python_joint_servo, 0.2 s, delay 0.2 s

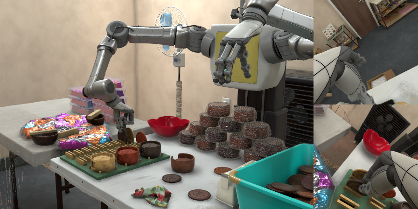R joints 81 66 -120 87 -57 76 23, 455 -374 82, 0 0 -100, -100 8 0, 0, tips 16 38 135, 18 57 136, 7 47 80, -11 43 71. L joints 65 71 -39 105 68 -84 45, 698 363 425, 0 0 -100, -100 0 0, 104, tips 9 10 133, 25 -112 135, 6 -113 135, -11 -113 131. Torso joints 732. Base. Camera 1540 912 560, -70 -69 -21, -70 71 0
right.servo_j([1.410, 1.158, -2.089, 1.519, -0.996, 1.330, 0.397])
right.gripper.move(0.000)
right.move_thumb(0.016, 0.038, 0.135)
right.move_index(0.018, 0.057, 0.136)
right.move_middle(0.007, 0.047, 0.080)
right.move_ring(-0.011, 0.043, 0.071)
left.servo_j([1.130, 1.241, -0.687, 1.838, 1.195, -1.463, 0.788])
left.gripper.move(0.104)
left.move_thumb(0.009, 0.010, 0.133)
left.move_index(0.025, -0.112, 0.135)
left.move_middle(0.006, -0.113, 0.135)
left.move_ring(-0.011, -0.113, 0.131)
torso.move(0.732)
base.move(0.000, 0.000, 0.000)

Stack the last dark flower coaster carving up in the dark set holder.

right.servo_j([1.451, 1.193, -2.081, 1.558, -0.995, 1.365, 0.416])
right.move_thumb(0.018, 0.056, 0.128)
right.move_index(0.020, 0.045, 0.130)
right.move_middle(0.007, 0.047, 0.074)
right.move_ring(-0.011, 0.043, 0.066)
left.servo_j([1.130, 1.242, -0.687, 1.839, 1.196, -1.463, 0.789])
